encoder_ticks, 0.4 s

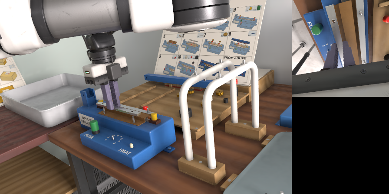R joints 58 90 -95 134 -93 87 -7, 583 53 77, 0 0 -100, 99 -13 0, 13. Torso joints 661. Base. Camera 113 -474 328, 71 62 -33, 60 -78 -15
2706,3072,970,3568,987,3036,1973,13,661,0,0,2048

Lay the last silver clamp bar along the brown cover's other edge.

2705,3065,954,3566,972,3028,1973,7,661,0,0,2048
